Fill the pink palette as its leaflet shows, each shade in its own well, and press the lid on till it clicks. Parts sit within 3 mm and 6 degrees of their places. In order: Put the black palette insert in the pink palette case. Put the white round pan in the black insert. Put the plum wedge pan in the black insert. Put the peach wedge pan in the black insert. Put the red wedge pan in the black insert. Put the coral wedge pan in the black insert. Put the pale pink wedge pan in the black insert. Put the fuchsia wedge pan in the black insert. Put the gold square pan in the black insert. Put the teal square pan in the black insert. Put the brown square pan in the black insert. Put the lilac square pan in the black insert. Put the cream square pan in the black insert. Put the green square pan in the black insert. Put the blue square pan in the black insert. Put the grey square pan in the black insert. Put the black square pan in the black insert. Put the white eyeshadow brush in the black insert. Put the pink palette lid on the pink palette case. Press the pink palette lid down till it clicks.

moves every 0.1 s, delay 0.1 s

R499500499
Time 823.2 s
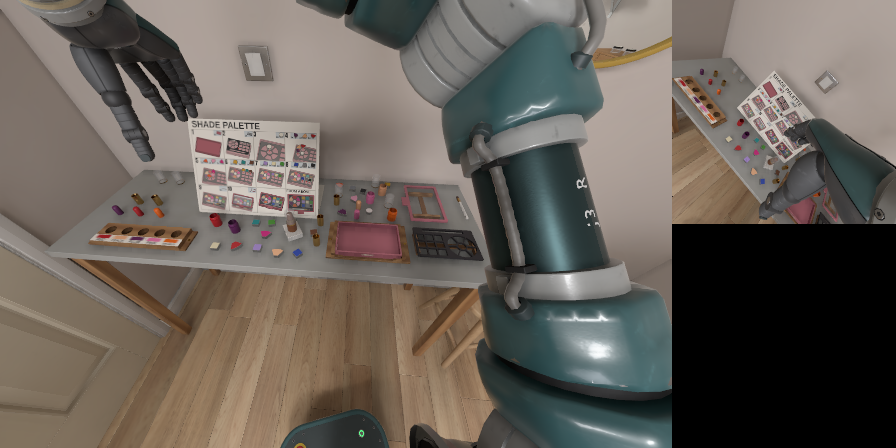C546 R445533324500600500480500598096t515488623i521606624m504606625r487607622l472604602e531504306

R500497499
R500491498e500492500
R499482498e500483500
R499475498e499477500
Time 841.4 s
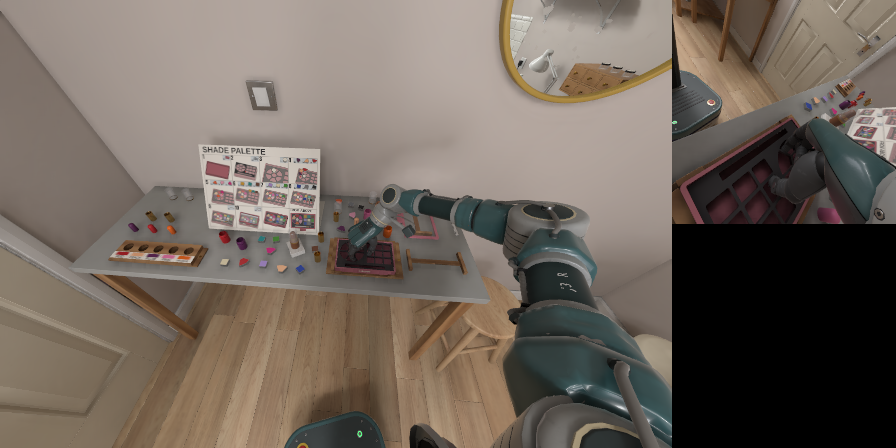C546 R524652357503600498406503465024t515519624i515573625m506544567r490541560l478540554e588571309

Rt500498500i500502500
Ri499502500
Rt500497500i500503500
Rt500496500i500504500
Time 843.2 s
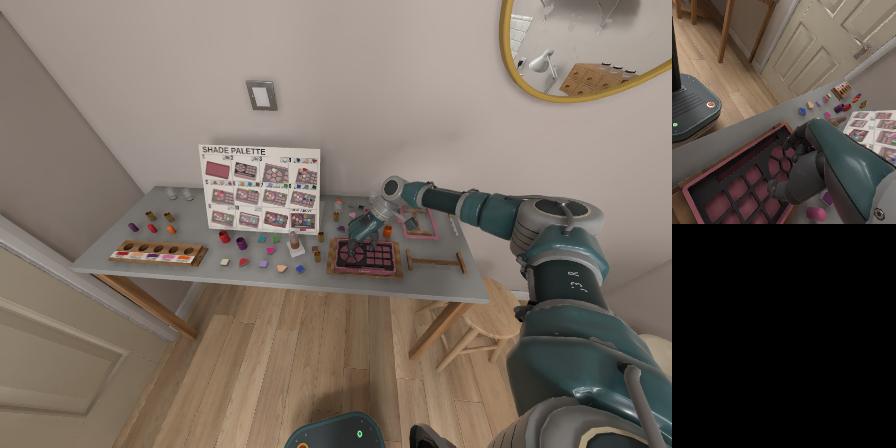C546 R524645357503600498406503465032t515514624i515579625m506543574r490540566l479539559e590568308

R501493504500507500500t500505500i500495500
R502488510500515500500
R504487518500525500500t500505500i500495500e508491496
R505491522500532500500t500504500i500496500
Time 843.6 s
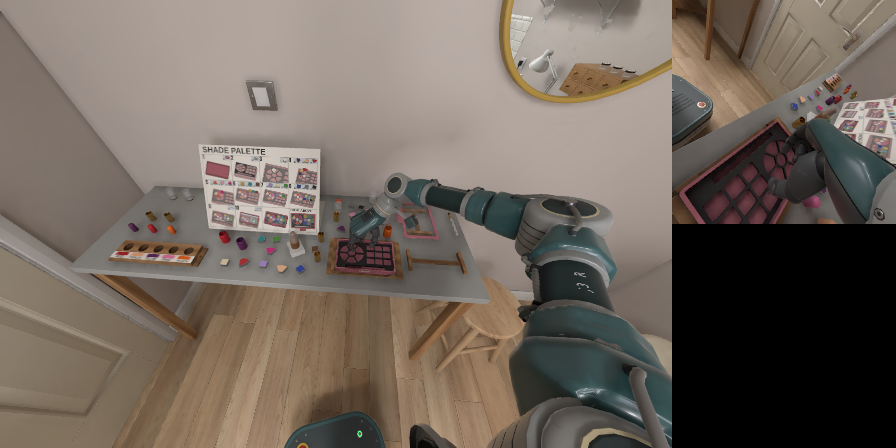C546 R525642361503600497401503484025t515519624i515575625m506543574r490540566l479539559e592566307

R506494526501538500500t500501500i500498500
R506496526501541500500t500506499i501494499m500500498r500500498l500500499
R506497526501542500500t499500500i500499500m500500501r499500500l500500501e506487496
R505498525501542500500t500504499i500496499m500501500r500500499l500500499e500482502
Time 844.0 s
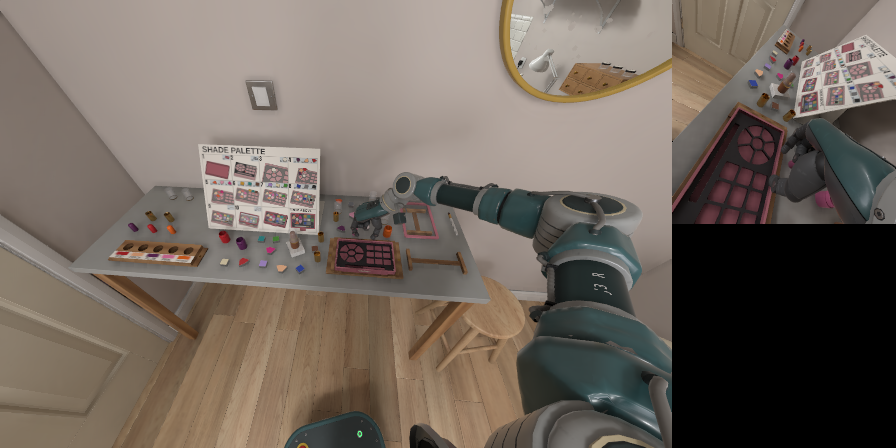C546 R528640371502600496405503532020t515522624i515571625m506543573r490540565l479539559e595563305

R504500522502539500500t500499500i500501500m500501502r500500501l500500501
R504501519502535500500t500503500i500497500m500501500l501500500
R503501518501532500500t500505500i500495500m500500497r500500498l500501498e491488507
R503503518501532500500t500506499r500500497l501500497
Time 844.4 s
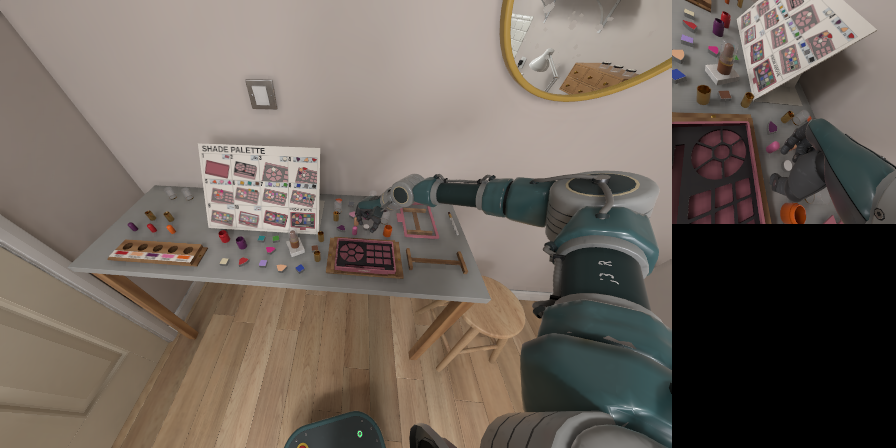C546 R530640380501600498434502575018t515524624i516570625m506544574r490540566l479539559e594555306

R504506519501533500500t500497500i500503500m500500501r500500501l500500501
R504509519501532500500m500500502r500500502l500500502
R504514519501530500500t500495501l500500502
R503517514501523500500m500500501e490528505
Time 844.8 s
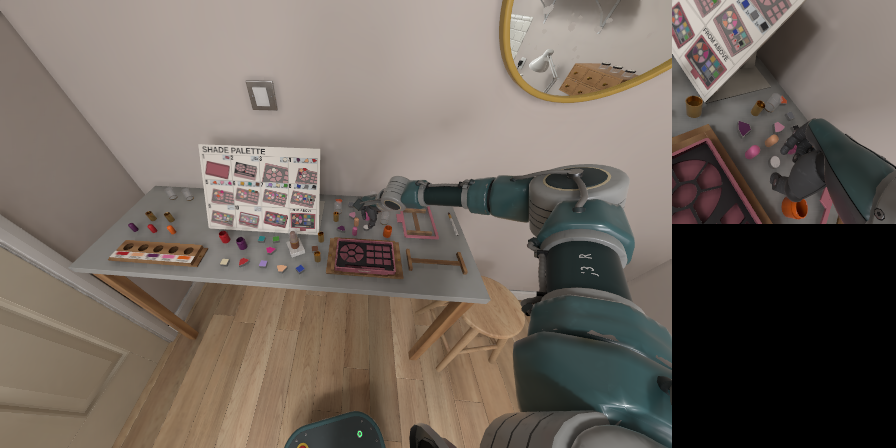C546 R532644389500600499478501598020t515523624i516571625m506544573r490540566l479539559e588557311

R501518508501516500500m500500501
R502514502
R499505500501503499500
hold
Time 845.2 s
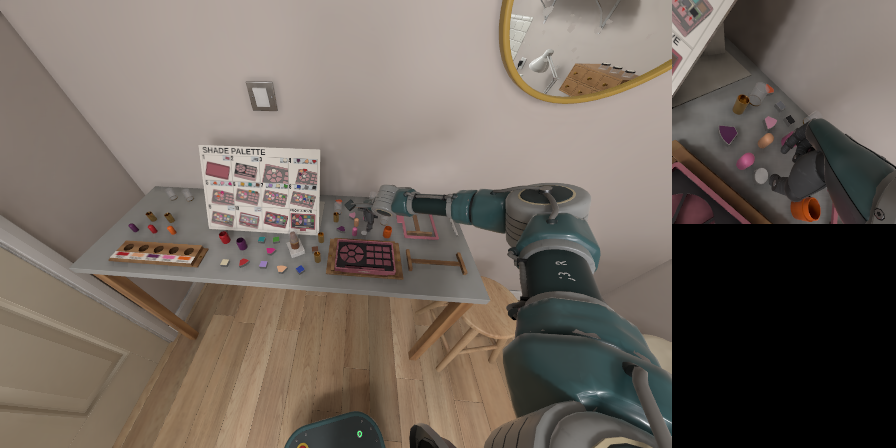C546 R533650392499600500492500600020t515522624i516572625m506543574r490540566l479539559e586564311

hold
R498491493500499500500
R496484489500496500500
R495486487500487500500
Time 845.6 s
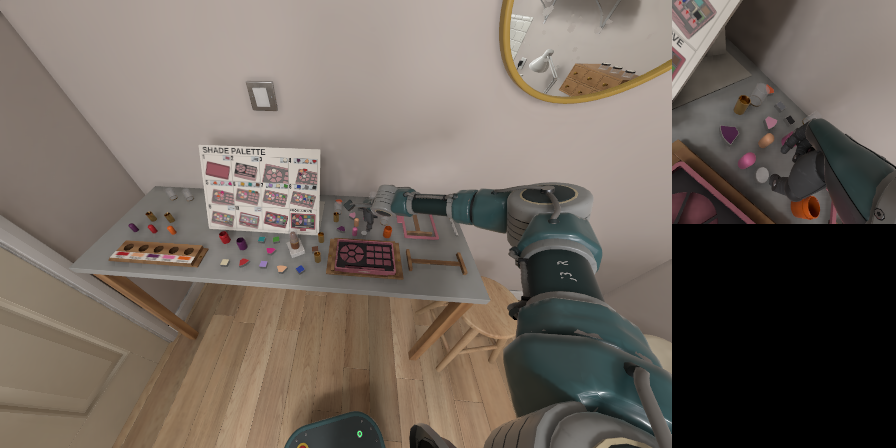C546 R532648390500600500492500600020t515522624i516572625m506544574r490540566l479539559e586564311

R496496487500479500500
R496503489500473500500
R497506492500471500500e502495499
R498507495501472500500
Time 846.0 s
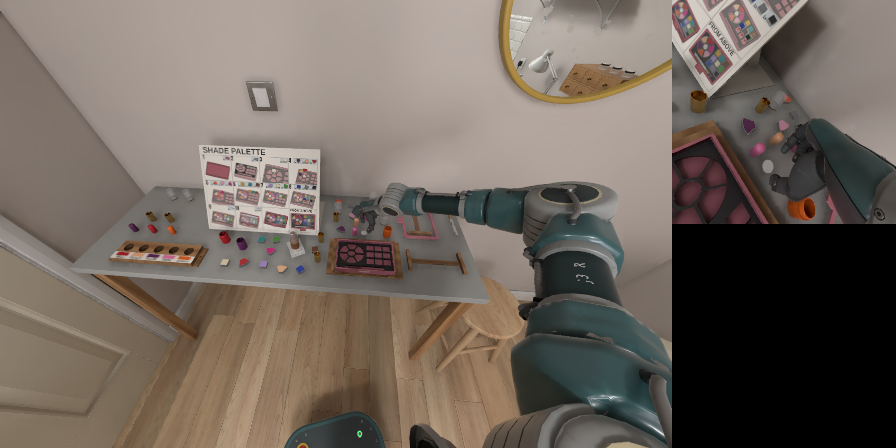C546 R531647386500600499457501590020t515522624i516572625m506544574r490540566l479539559e590561309

R498508497501476500500
R499506498501484500500
hold
R499500498500498500500
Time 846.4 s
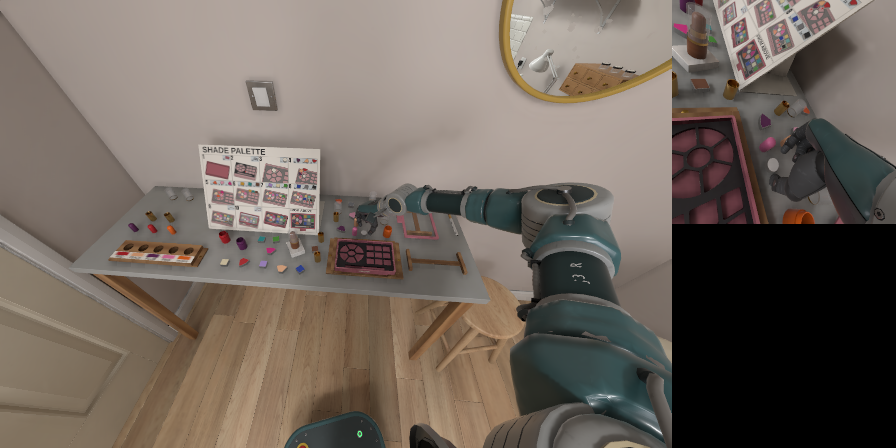C546 R531650386500600500437500578020t515522624i516572625m506544574r490540566l479539559e590562309

hold
hold
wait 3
R499500497
hold
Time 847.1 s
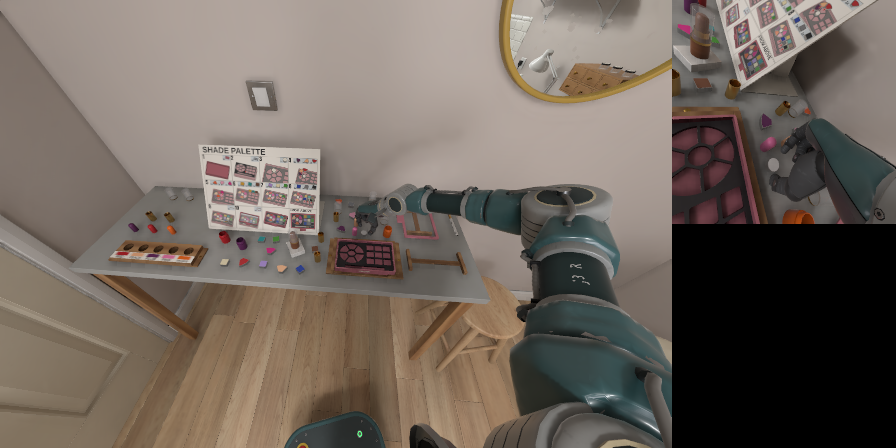C546 R530650386500600500437500578020t515522624i516572625m506544574r490540566l479539559e590563309

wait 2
R499501498
R499503498
R499505498
R500505498
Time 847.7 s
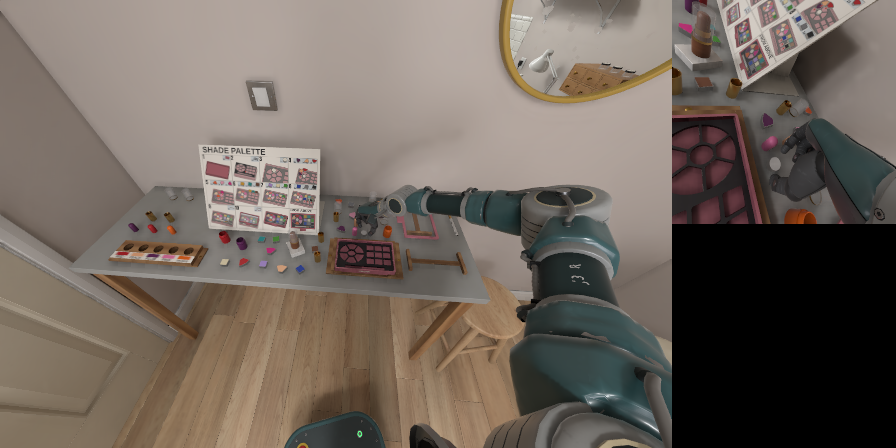C546 R530651385500600500437500578020t515522624i516572625m506544574r490540566l479539559e590563309

R500505498
R499504499
R499504499
R499504498
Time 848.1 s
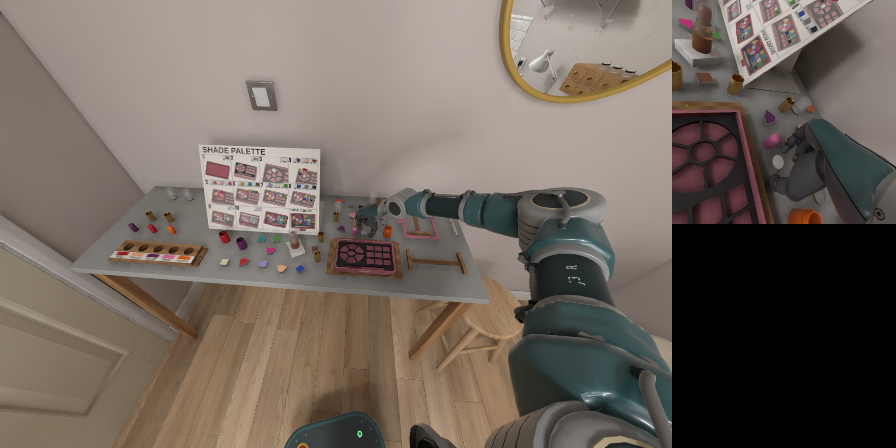C546 R531653385500600500437500578020t515522624i516572625m506544574r490540566l479539559e589564309

R499504498
R499504498
R499504498
hold
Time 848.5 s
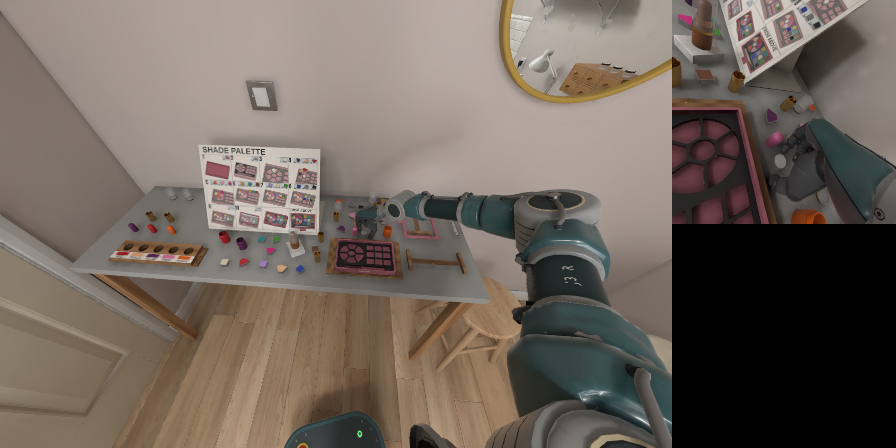C546 R531655385500600500437500578020t515522624i516572625m506544574r490540566l479539559e589566309

R499499498
hold
hold
hold
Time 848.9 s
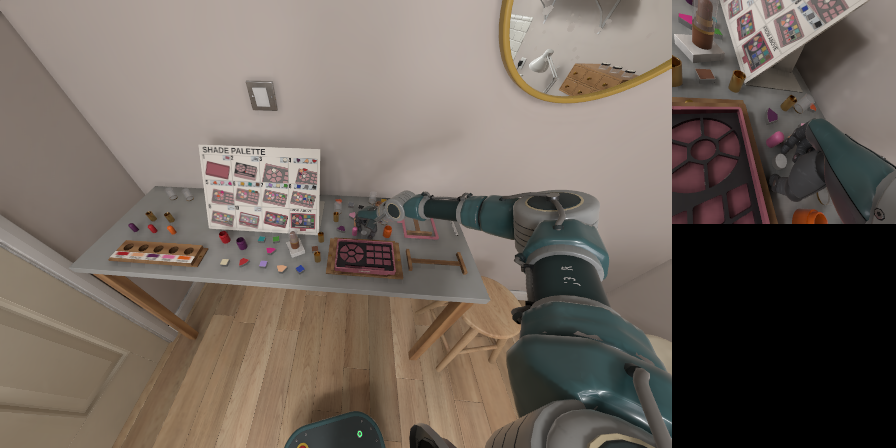C546 R531655385500600500437500578020t515522624i516572625m506544574r490540566l479539559e589566309

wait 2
R499499500t500504500i499498501
R498499501t500505500i499497501
Rt500505500i500496500
R497499500t500505500i500493500
Rt500504500i500493500
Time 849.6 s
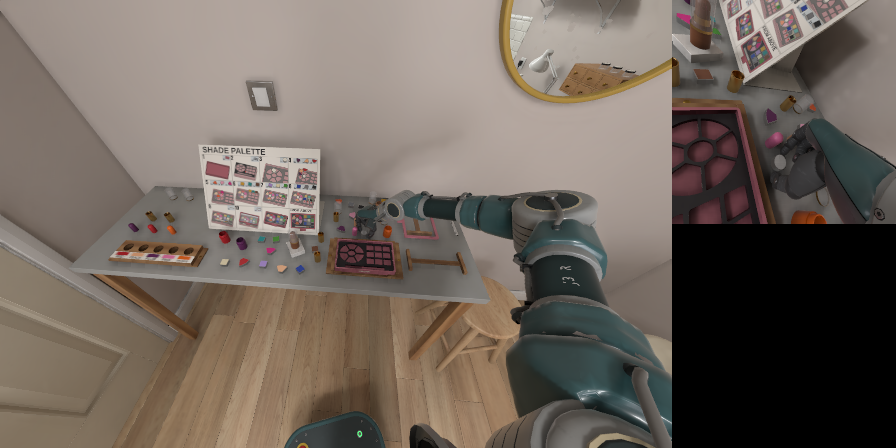C546 R530655386500600500437500578015t515526624i515570626m506543574r490540566l479539559e588566309

Rt500504500
R499499499t500504500i501493500
Rt500502499i501495498
Rt500502499m500500498r500500498l500500498
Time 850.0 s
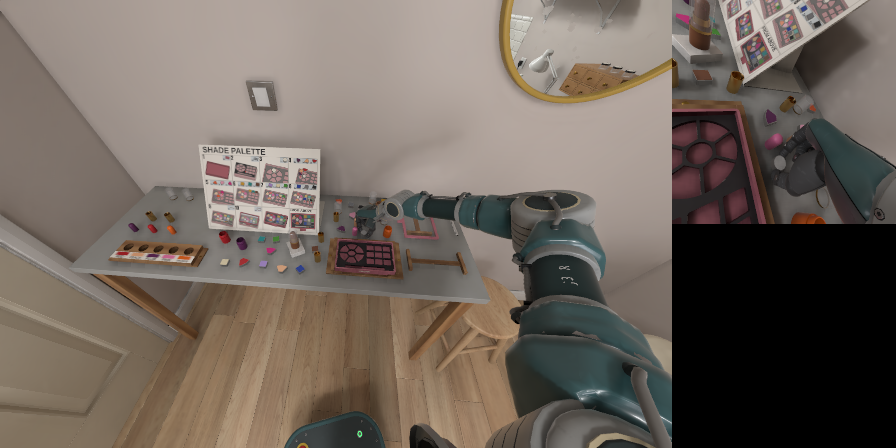C546 R530655386500600500437500578010t515529625i515564626m506544574r490540566l479539559e588566310

Rm500500497
Ri500498499r500500498
hold
R499497498m500500499r500501499l500500499
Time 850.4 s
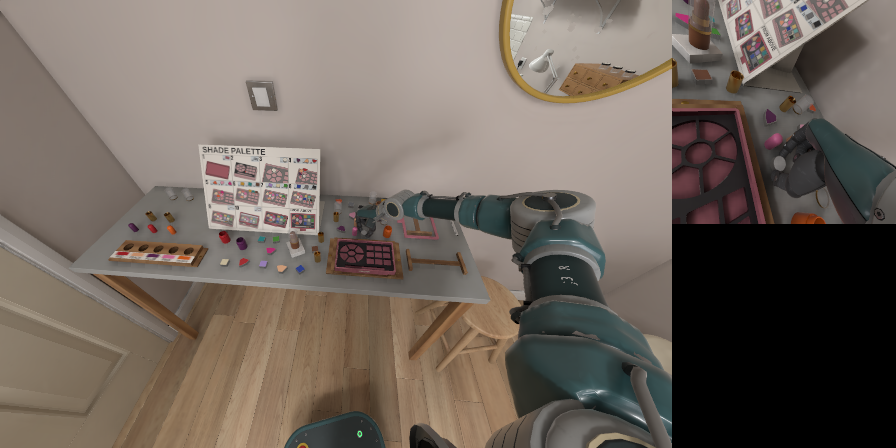C546 R530655386500600500437500578010t515528624i516563625m506544572r490540564l479539558e588566310

R499485498
R498472496
R492461486
R486460473
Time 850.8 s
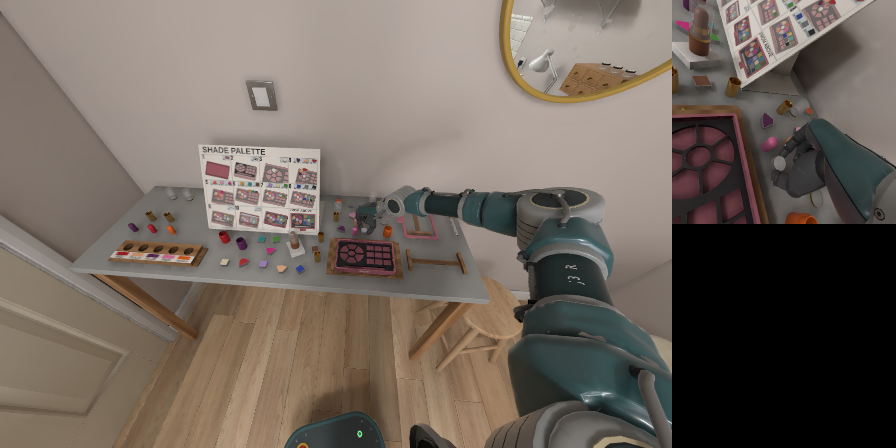C546 R530650386500600500437500578010t515528624i515563625m506544571r490541563l478539557e590563309

R479471460500499500500
R476488453e511490492
R476505455e506498496
R480514464
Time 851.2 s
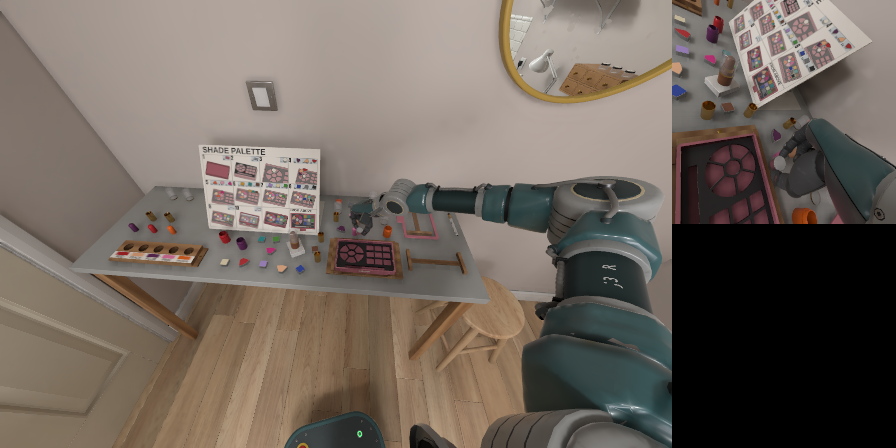C546 R523638372500600501436499577010t515528624i515563625m506544571r490541563l478539557e596556305

R487519477
R493519488
R497512495
hold
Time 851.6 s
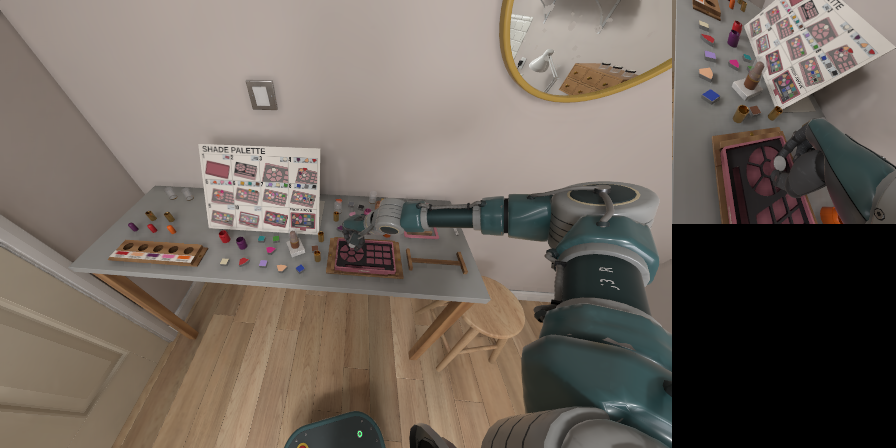C546 R517644362500600500437500577010t515528624i515563625m506544571r490541563l478539557e596559305

hold
R500500498
hold
R500502499
R500504500
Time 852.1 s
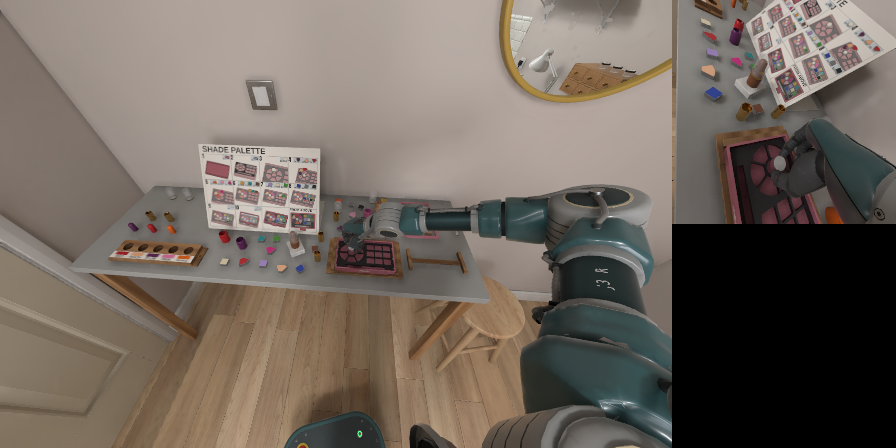C546 R517646362500600500436500577010t515528624i515563625m506544571r490541563l478539557e596560305

R500505500
R500505500
R500505500
R500505499
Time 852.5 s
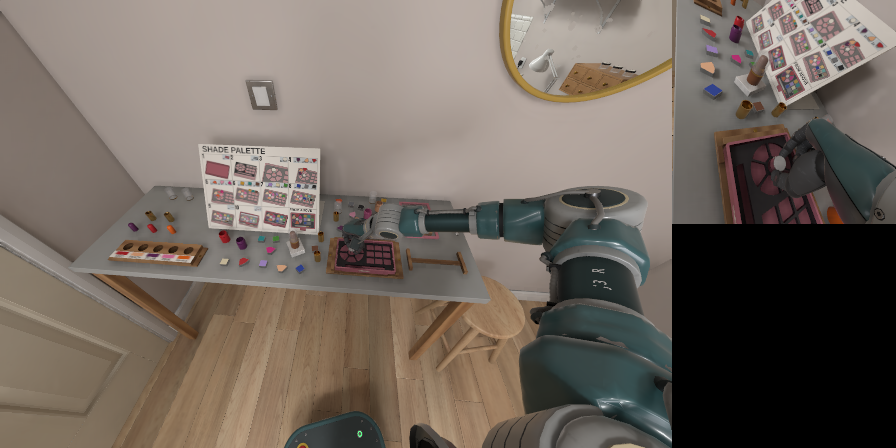C546 R517648362500600500436500577010t515528624i515563625m506544571r490541563l478539557e595561305

R499504499
R499503499
R499502499
hold
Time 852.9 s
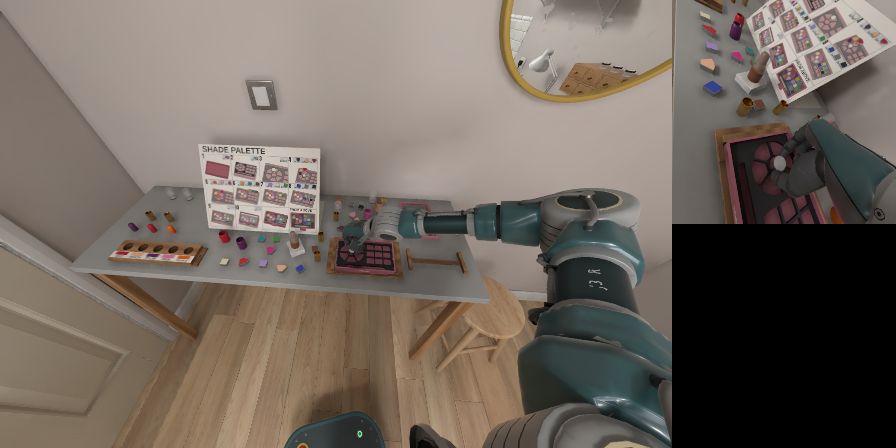C546 R517650363500600500436500577010t515528624i515563625m506544571r490541563l478539557e595562305

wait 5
Rt500502500i500499500
Rt500499500i500499500
Ri500501500
Rt500498500i500502500
Rt500498500i500503500
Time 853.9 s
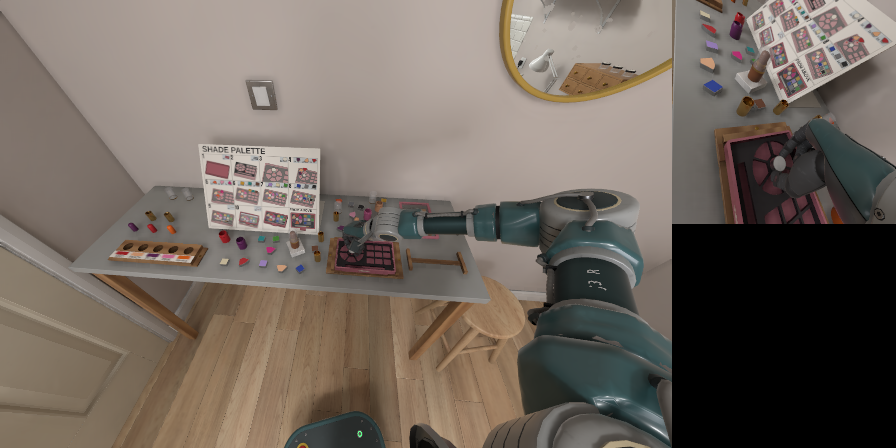C546 R517650363500600500436500577012t515527625i515564625m506544571r490541563l478539557e595562305

Rt500498500
Ri500502500m500500501r500500501l500500501
Rm500500502r500500502l500500502
R498498499i499502500
R498496498m500500502r500500502
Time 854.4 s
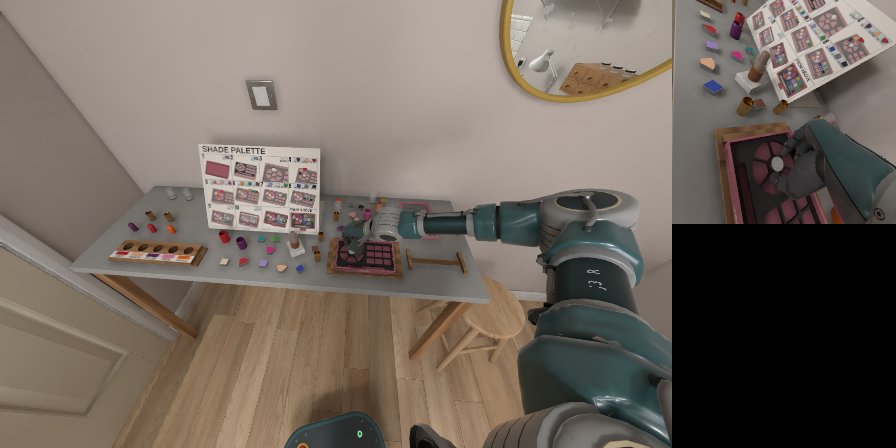C546 R517650363500600500436500577015t515525625i516567625m506544572r490541564l478539558e595562305

R499493498m500500502l501500501
R500492499
R500493499
hold
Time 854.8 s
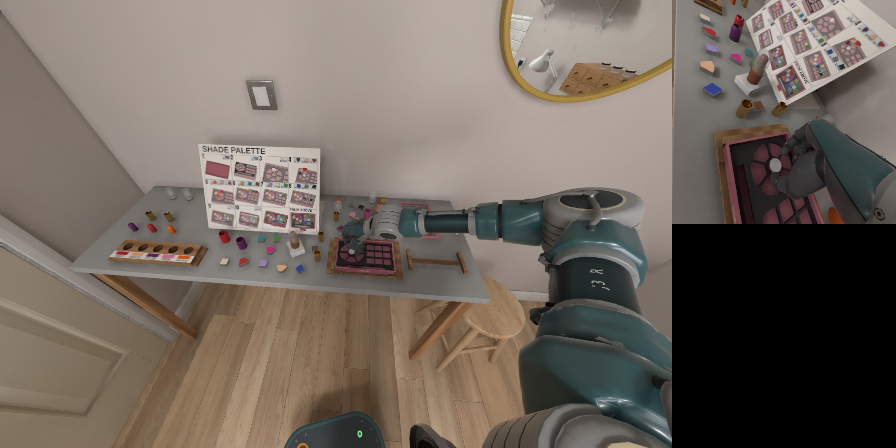C546 R517648363500600500436500577016t515525625i515568625m506544574r490541566l479539559e595561305

hold
hold
R498493504500505500500t500496500i500504500
R496486511500512500500
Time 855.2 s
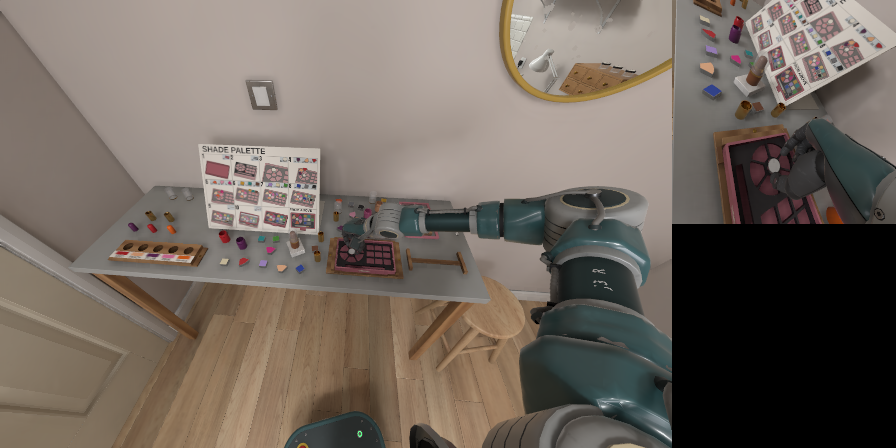C546 R517646363500600500438500579017t515524625i515569625m506544574r490541566l479539559e595561305

R493486520500519500500
R492491526500525499500e482503513
R491496531500531499500e473506518
R491497533500535500500e466507521
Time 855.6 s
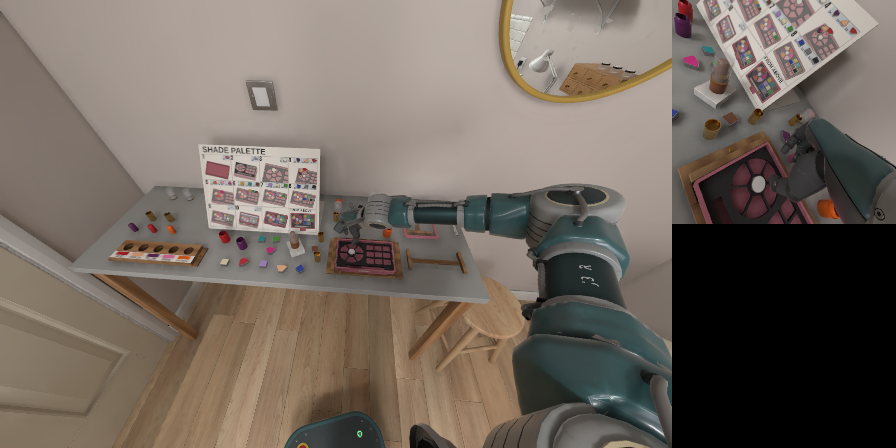C546 R515643372500600500462500592022t515521625i515572625m506544574r490541566l479539559e591562308

R491501533500536500500
R492503532500534500500
R492507528500529500500
R493510523500524499500
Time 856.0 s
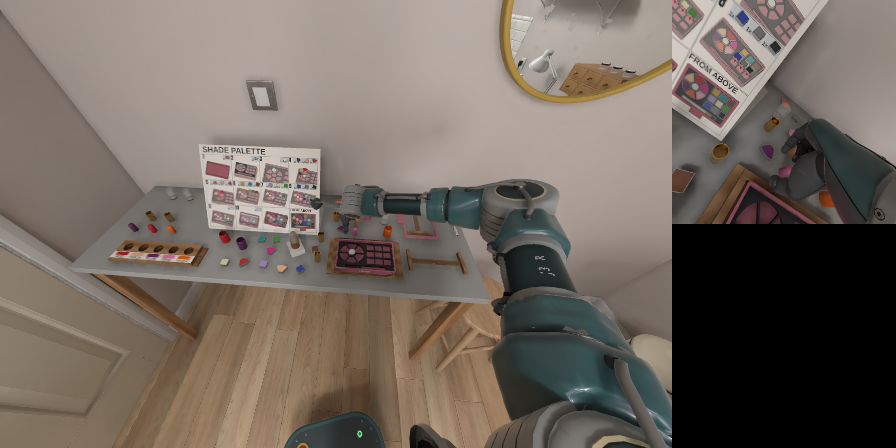C546 R512644385500600500509500600022t515521625i515572625m506544574r490541566l479539559e578565316

R496514515500518499500
R497515508501512500500
R499510503501506500500
R499503500
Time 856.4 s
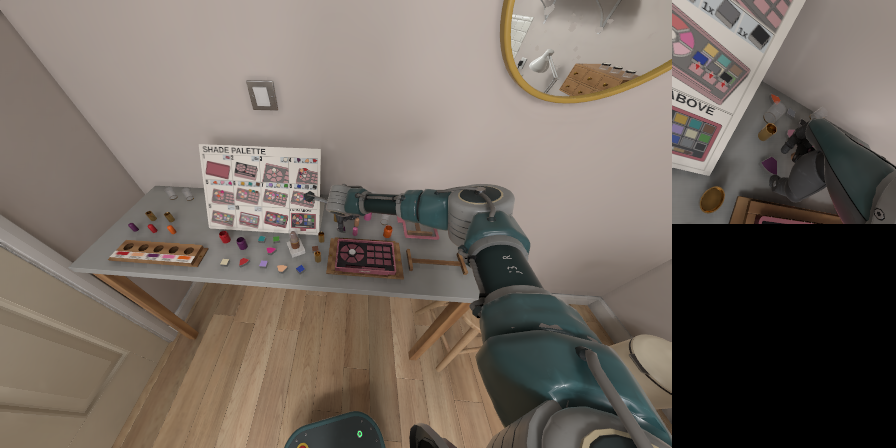C546 R511650391500600500532500595022t515521625i515572625m506544574r490541566l479539559e565571319

hold
hold
R499501499500501500500e495498502
R498503499500504500500
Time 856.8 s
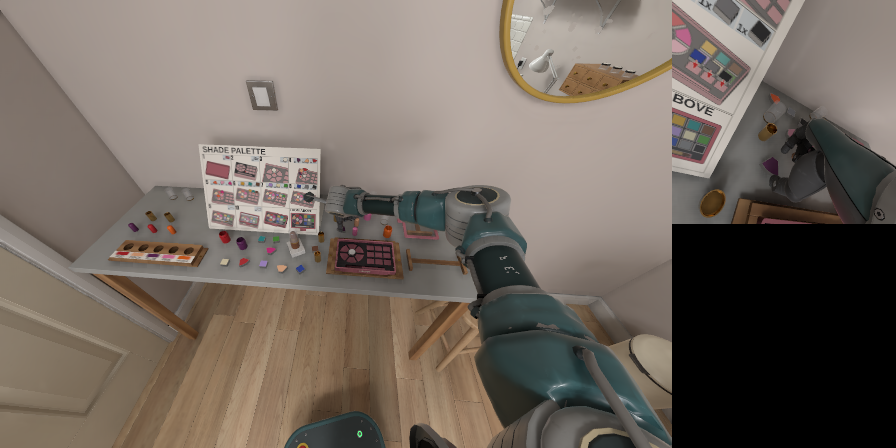C546 R511650391500600500533500595022t515521625i515572625m506544574r490541566l479539559e565571320

R497504499500506500500
R498505498500506499500
R499505499
R499505499500501500500
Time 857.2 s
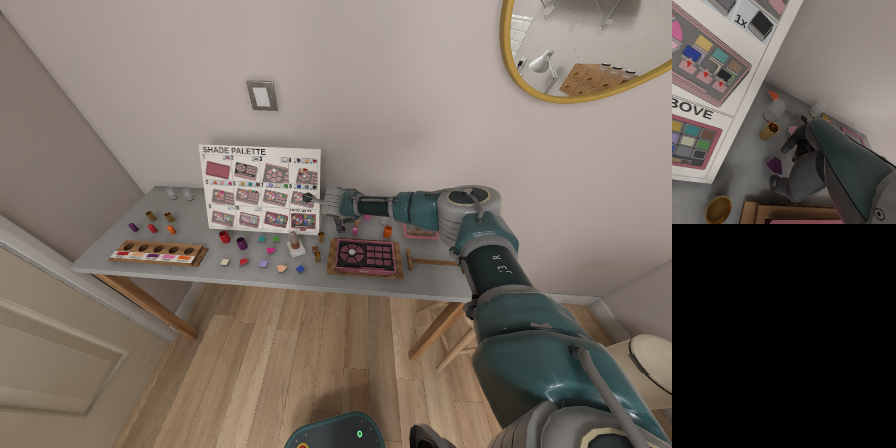C546 R510652391501600500540500592022t515521625i515572625m506544574r490541566l479539559e562572320

R499505499
R499504499
R499504499
R499504499
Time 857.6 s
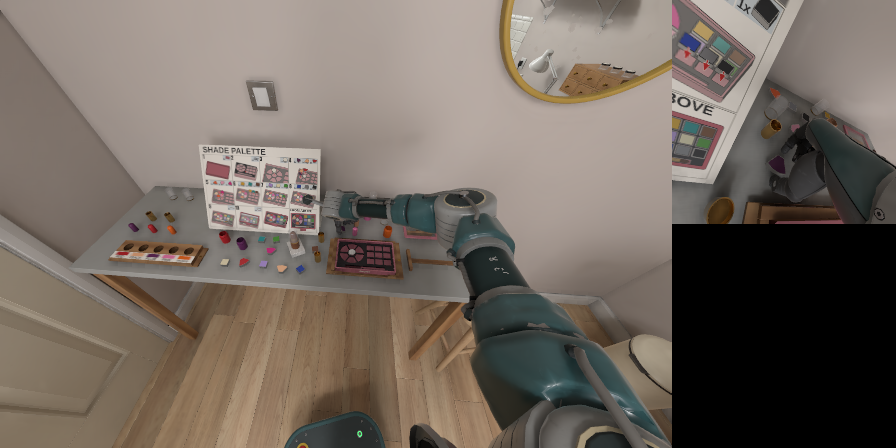C546 R510654391500600500540500592022t515521625i515572625m506544574r490541566l479539559e561573320

R500504499
R500504499
R500499498
hold
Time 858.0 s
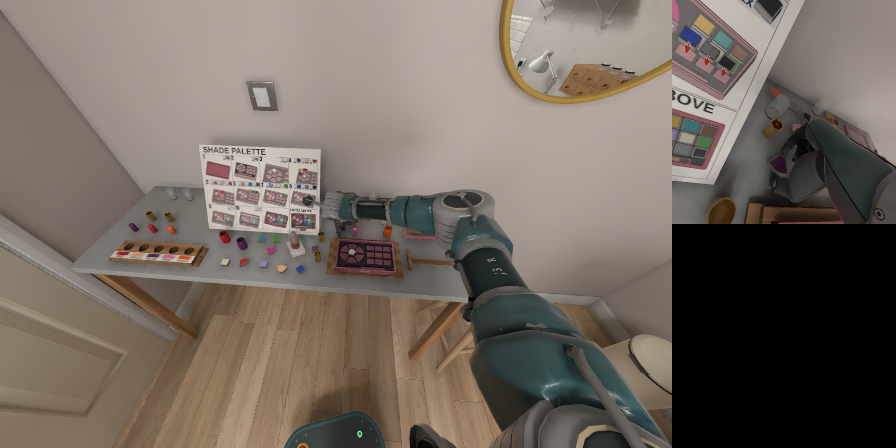C546 R510655392500600500539500592022t515521625i515572625m506544574r490541566l479539559e561574320

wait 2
R499499499
hold
Rt500506500i500496500
Ri500495500
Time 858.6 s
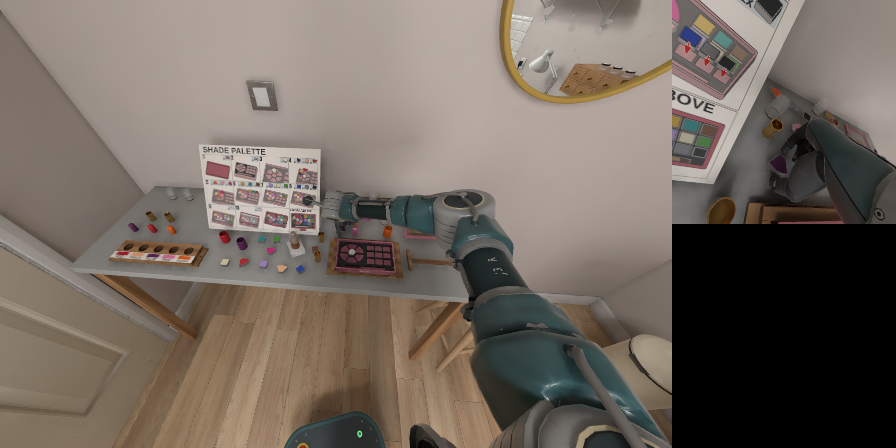C546 R510655392500600500540500592022t515521625i515572625m506544574r490541566l479539559e561574320

Rt500506500i500495500
Rt500505500i500495500
Rt500505500i500495500
Rt500505500i500495500
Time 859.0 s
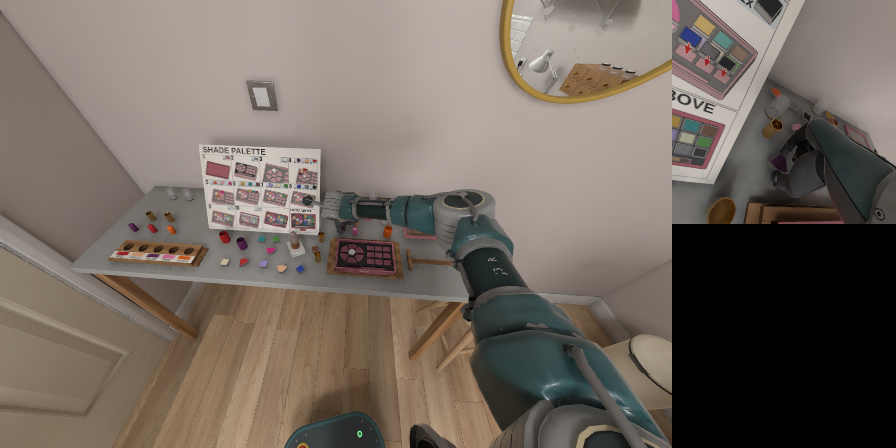C546 R510655392500600500539500592012t515528625i515567626m506544574r490541566l479539559e561574320

Rt500501499i500498499
Rt501502499i501497499m500500498r500500499l500500499
Rm500500497r500500498l500500498
Rt500504499i500496499r500500497
Rm500500498
hold
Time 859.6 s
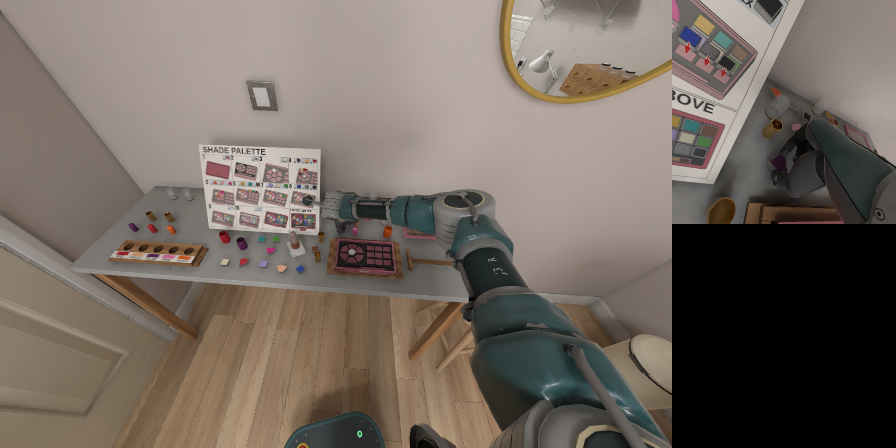C546 R510655392500600500540500592011t515529624i515566625m507544572r490541564l479539558e561574320

hold
hold
R500487496500501500500
R500475493500504500500
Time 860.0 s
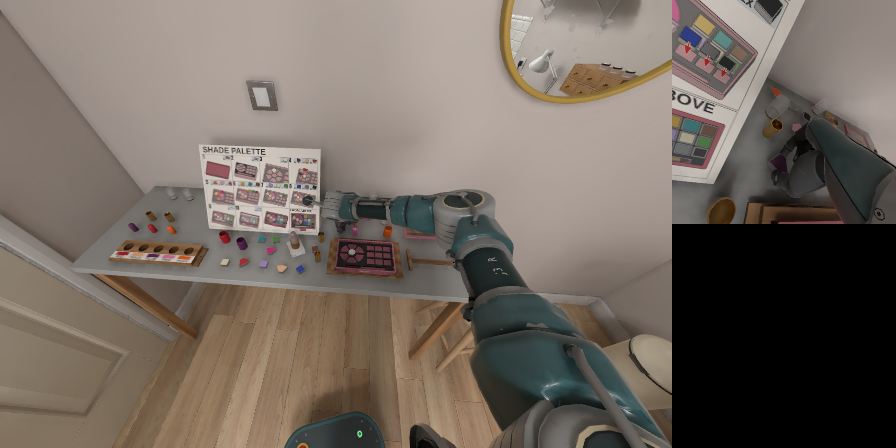C546 R510655391500600500540500592011t515529624i515566625m507544571r490541563l479539557e561574320

R500468485500509500500
R500473476500515500500
R501481465500522499500e501492501
R501488458499527499500e497498501
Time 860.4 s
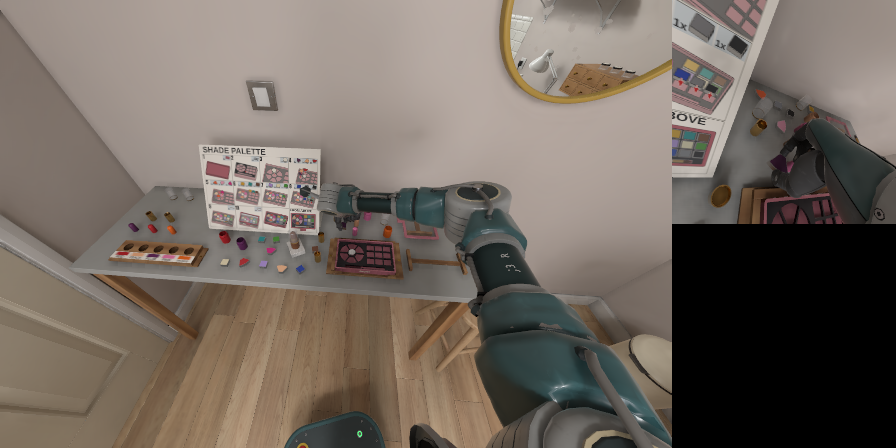C546 R510644385500600500553500585011t515529624i515566625m507544571r490541563l479539557e564569320

R501495456499529500500e495503501
R501500457499528500500e495508500
R501505461499524499500e494509500
R500507466499519499500
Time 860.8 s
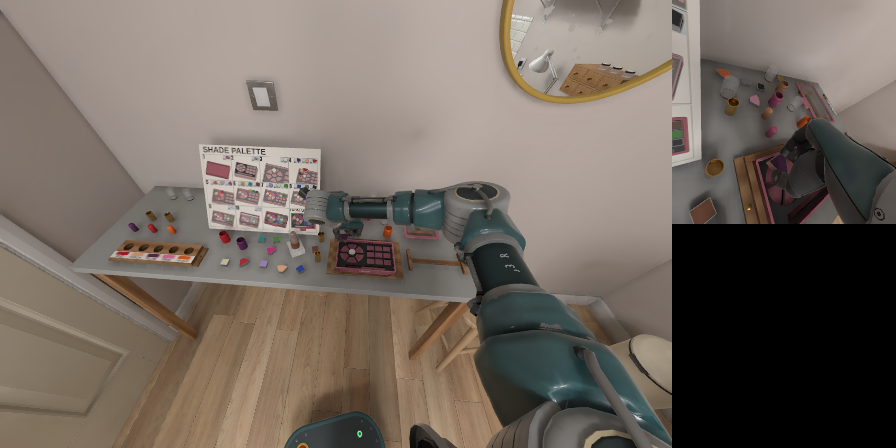C546 R511642366500600501583500555011t515529624i515566625m507544571r490541563l479539557e563570320

R500511474499514500500
R500513483499510500500
R500509491
hold
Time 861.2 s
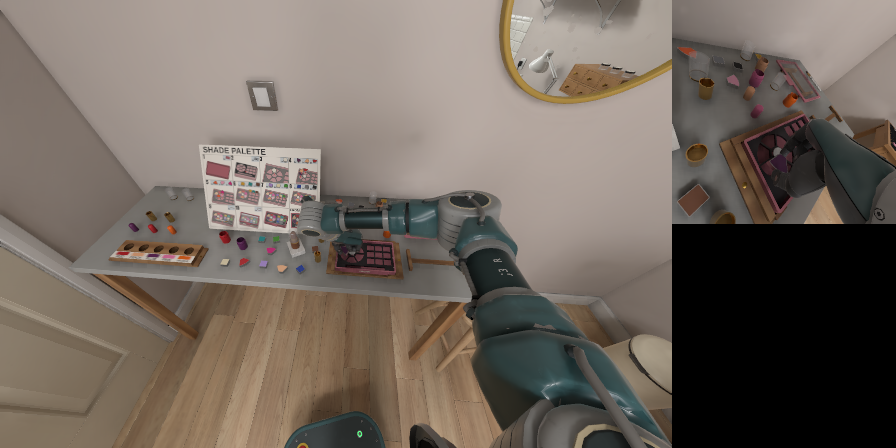C546 R511646359500600500591500542011t515529624i515566625m507544571r490541563l479539557e562574320

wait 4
R499499500
hold
hold
hold
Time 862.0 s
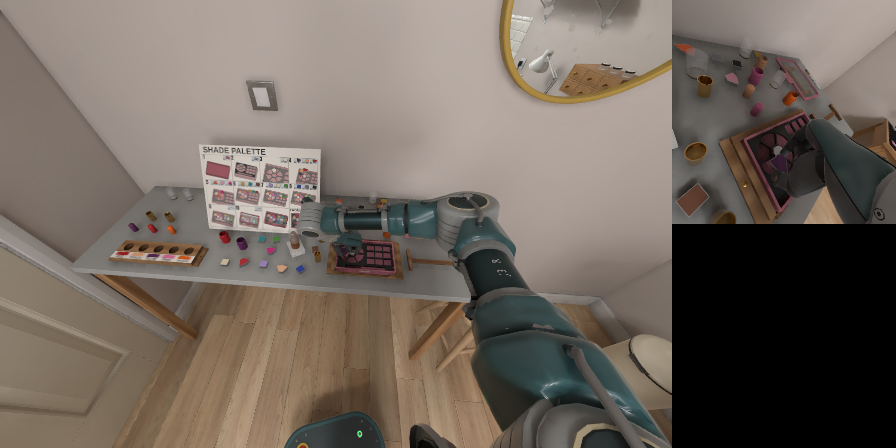C546 R511646359500600500591500542011t515529624i515566625m507544571r490541563l479539557e562574320

R499501499500501500500
R499503499
R498505499500501500500
R498504498
hold
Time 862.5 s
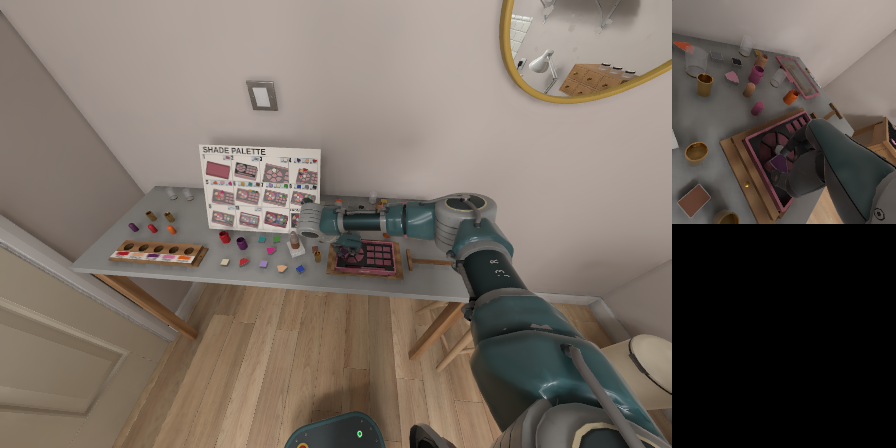C546 R511648359500600500591500541011t515529624i515566625m507544571r490541563l479539557e561575320

hold
R500499499
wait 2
Rt500502500i500498500
Rt500501500i500499500
Rt500499500i500501500
Rt500498500i500502500
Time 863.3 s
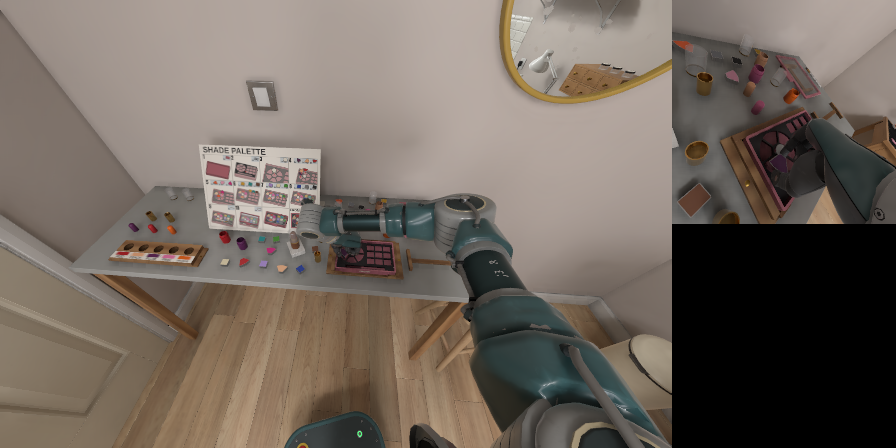C546 R511648359500600500591500541011t515529625i515566625m507544571r490541563l479539557e561575320

Rt500498500i500502500
Rt500498500i500502500
Rt500498500m500500501r500500501l500500501
Rt500498500m500500502r500500502
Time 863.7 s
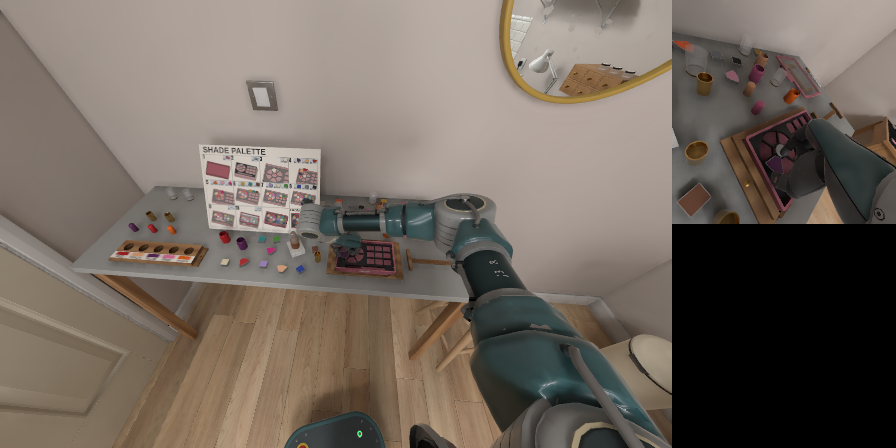C546 R511648359500600500591500541014t515527625i515568625m507544571r490541563l479539557e561575320

Rl500500502
Rm500500502r500500502
R499499499
R499496499
R499494499m500500501
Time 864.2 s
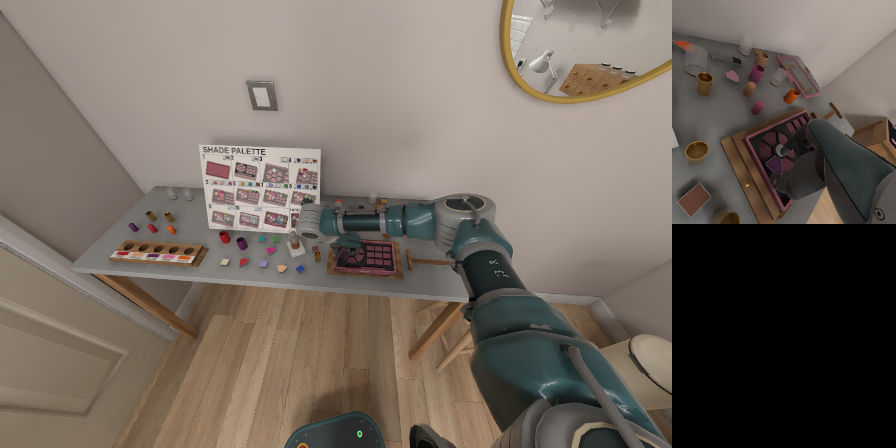C546 R511648359500600500591500541017t514525625i515569625m507544573r490541566l479539559e561575320

R500492499
R500492499
hold
hold
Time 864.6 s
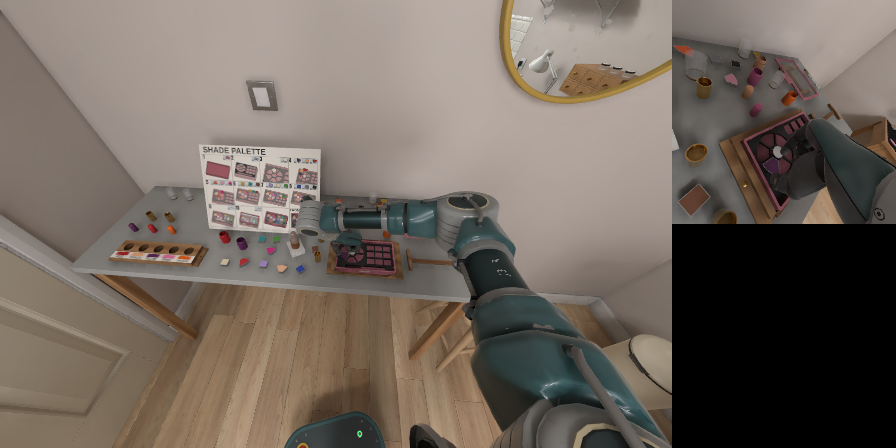C546 R511645359500600500591500541017t514525625i515569625m507544574r490541566l479539559e562574320

hold
R491492496500496500500t501497500i500503500
R482485492500491500500
R470484487501485500500e487490505
R462491484501480500500
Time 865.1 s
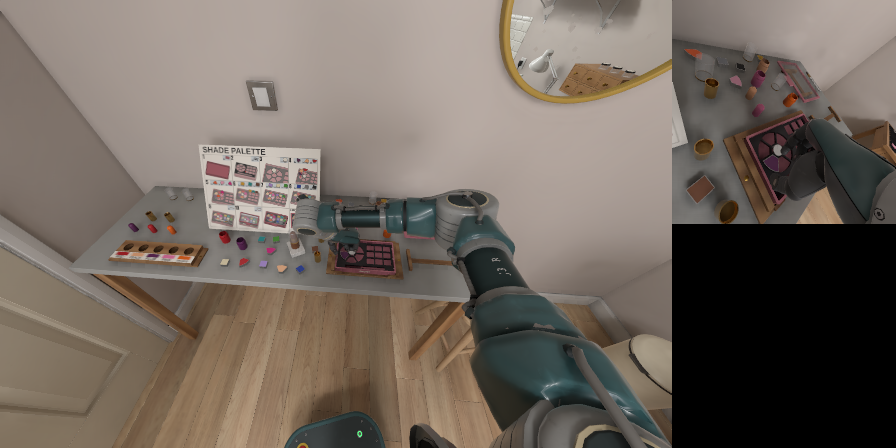C546 R508642358500600499589500546020t515523625i515571625m507544574r490541566l479539559e561573320

R455496483500474500500t500499500
R451499483500470499500
R448500485500467500500e474494504
R447500488500466500500
